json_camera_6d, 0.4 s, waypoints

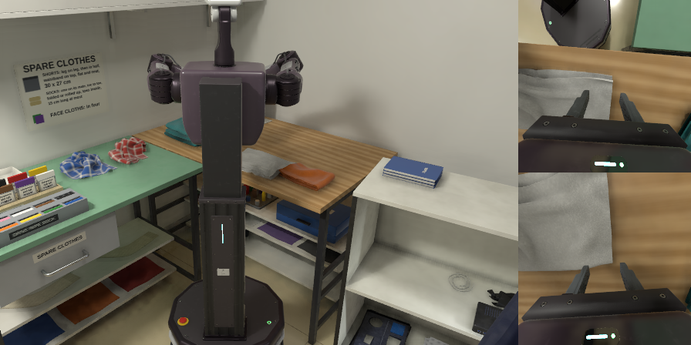R -53 -177 2158, 4 92 39, -77 -22 59, 56. L -153 -124 2045, 3 92 39, -77 -23 59, 56. Base. Camera 1661, 2 -90 -43
{"right": {"position": [-0.053, -0.177, 2.158], "rotation": [-0.634, 0.325, -0.701, -0.772, -0.224, 0.594], "gripper": 0.056}, "left": {"position": [-0.153, -0.124, 2.045], "rotation": [-0.636, 0.321, -0.702, -0.772, -0.230, 0.593], "gripper": 0.056}, "base": [0.000, 0.000, 0.000]}

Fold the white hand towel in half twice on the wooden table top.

{"right": {"position": [-0.069, -0.127, 2.190], "rotation": [-0.622, 0.332, -0.709, -0.781, -0.197, 0.592], "gripper": 0.056}, "left": {"position": [-0.163, -0.073, 2.075], "rotation": [-0.625, 0.329, -0.708, -0.779, -0.203, 0.593], "gripper": 0.056}, "base": [0.000, 0.000, 0.000]}
